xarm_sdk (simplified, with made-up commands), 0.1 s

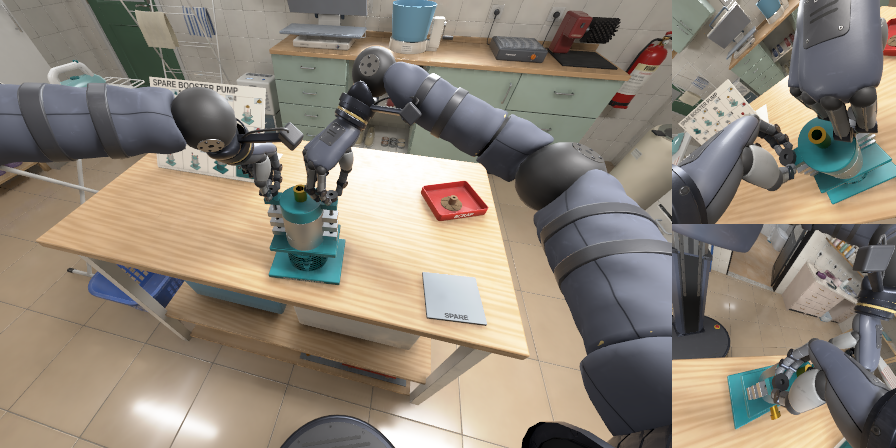R 524 -44 239, 0 0 -100, -53 85 0, 20, tips 15 28 125, 24 62 125, 6 64 125, -10 40 64, -21 39 58. L 554 78 237, 0 0 -100, -98 22 0, 19, tips 15 -30 124, 24 -64 125, 6 -64 125, -10 -41 63, -21 -39 57. Base. Head -6 48. Camera 129 -9 586, 67 -7 -74, -11 -99 0
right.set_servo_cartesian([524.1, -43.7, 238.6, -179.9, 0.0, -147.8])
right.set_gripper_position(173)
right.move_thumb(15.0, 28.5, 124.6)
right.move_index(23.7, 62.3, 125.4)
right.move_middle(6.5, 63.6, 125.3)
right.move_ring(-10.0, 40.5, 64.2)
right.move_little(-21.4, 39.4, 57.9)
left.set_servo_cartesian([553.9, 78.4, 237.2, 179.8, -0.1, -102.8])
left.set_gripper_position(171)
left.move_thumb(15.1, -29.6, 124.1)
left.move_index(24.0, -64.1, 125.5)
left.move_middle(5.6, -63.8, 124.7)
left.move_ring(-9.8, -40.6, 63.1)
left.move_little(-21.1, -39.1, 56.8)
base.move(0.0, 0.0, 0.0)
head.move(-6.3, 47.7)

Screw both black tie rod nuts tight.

right.set_servo_cartesian([524.4, -42.3, 239.0, -180.1, 0.0, -169.3])
right.set_gripper_position(40)
right.move_thumb(17.0, 46.3, 118.9)
right.move_index(22.5, 54.0, 123.2)
right.move_middle(6.0, 54.6, 122.3)
right.move_ring(-10.0, 40.5, 61.3)
right.move_little(-21.1, 39.4, 56.6)
left.set_servo_cartesian([554.4, 78.2, 238.2, 179.7, -0.1, -124.5])
left.set_gripper_position(36)
left.move_thumb(17.1, -50.0, 117.1)
left.move_index(22.0, -52.0, 122.0)
left.move_middle(5.7, -55.2, 121.2)
left.move_ring(-9.8, -40.7, 61.1)
left.move_little(-20.2, -40.1, 54.9)
